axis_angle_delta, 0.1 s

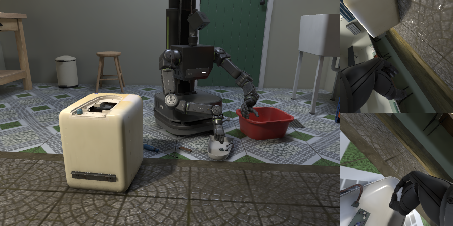R 509 -66 77, 5 -2 -100, 91 -42 5, 2, tips 15 28 90, 16 46 92, 6 38 54, -8 35 48, -18 35 43. L 730 -52 323, 95 -18 -26, 19 98 2, 45, tips 13 -11 105, 18 -68 106, 3 -68 105, -10 -69 102, -23 -70 91. Base. Camera 1706 -1056 779, -84 44 -31, 47 88 0

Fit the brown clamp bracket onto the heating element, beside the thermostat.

right position: 0.0 -0.1 1.1; rotation: -0.52 0.72 -0.47 0.1; gripper: 0.0; thumb: 0.1 0.5 -0.2; index: 0.0 -0.3 -0.2; ring: 0.0 -0.1 0.1; little: 0.0 0.0 0.0
left position: 0.0 0.0 0.0; gripper: 4.5; middle: 0.0 0.0 0.0; ring: 0.0 0.0 0.0
base: 0.0 0.0 0.0
